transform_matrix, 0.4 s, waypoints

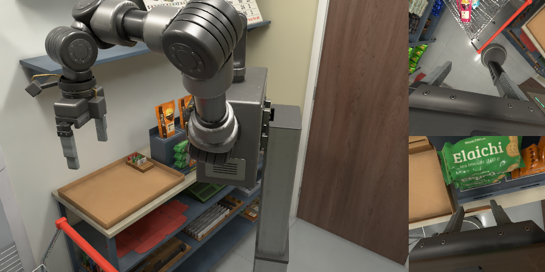R 299 -441 943, 25 -24 -94, -46 -88 10, 59. L 297 447 1474, 0 0 -100, 0 -100 0, 110. Base. Camera -71 1017 1822, 19 -87 -45, -98 -21 0
right matrix: 0.850 -0.463 0.251 0.299 -0.408 -0.880 -0.242 -0.441 0.333 0.103 -0.937 0.943; gripper: 0.059
left matrix: 1.000 0.001 -0.002 0.297 0.001 -1.000 -0.001 0.447 -0.002 0.001 -1.000 1.474; gripper: 0.110
base: 0.000 0.000 0.000

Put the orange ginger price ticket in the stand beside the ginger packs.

right matrix: 0.856 -0.458 0.241 0.232 -0.392 -0.878 -0.274 -0.580 0.337 0.140 -0.931 0.940; gripper: 0.037
left matrix: 1.000 0.001 -0.001 0.296 0.001 -1.000 0.000 0.447 -0.001 0.000 -1.000 1.474
